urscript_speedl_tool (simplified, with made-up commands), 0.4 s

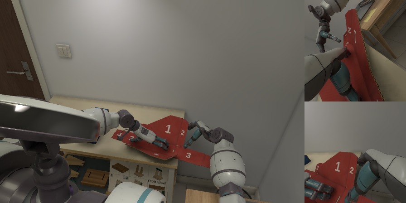R 195 1019 976, -65 74 17, 20 -5 98, 119, tips 21 -14 152, 29 130 153, 6 130 154. L -21 1096 974, 9 95 28, -96 1 30, 119, tips 22 45 130, 29 -162 129, 6 -161 131. Base. Camera 1913, 0 62 78, 100 0 0

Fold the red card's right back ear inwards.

right: speedl(in_tool([0.071, -0.167, -0.016, 0.03, -0.40, -0.06]), a=5)
right: rq_move(0)
right: set_thumb([0.000, 0.000, 0.000])
right: set_index([0.000, 0.000, 0.000])
right: set_middle([0.000, 0.000, 0.000])
left: speedl(in_tool([0.000, 0.000, 0.000, 0.00, 0.00, 0.00]), a=5)
left: rq_move(0)
left: set_thumb([0.000, 0.000, 0.000])
left: set_index([0.001, 0.006, 0.003])
left: set_middle([0.000, 0.000, 0.000])
set_base([0.000, 0.000, 0.000])
